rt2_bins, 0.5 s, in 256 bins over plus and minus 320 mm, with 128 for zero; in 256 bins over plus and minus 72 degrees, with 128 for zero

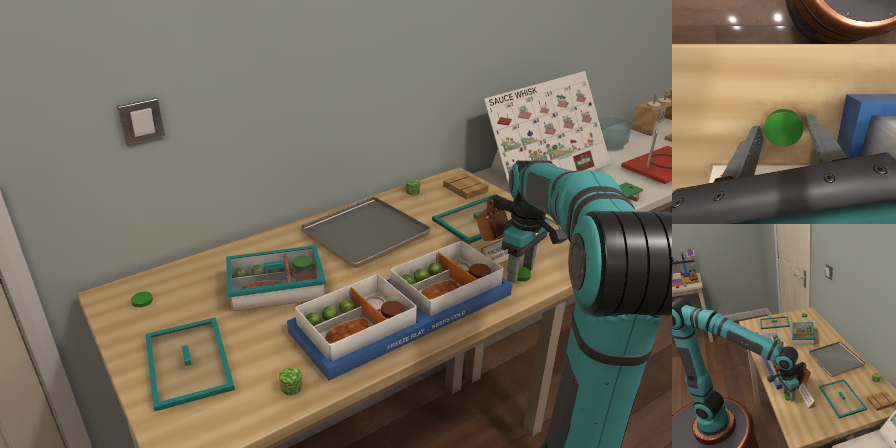R 458 -302 13, 0 0 -100, -22 97 0, 55. Base. Camera -297 609 812, 74 -43 -51, -52 -85 -4

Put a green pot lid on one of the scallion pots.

0 129 128 137 128 128 129 175 128 128 128
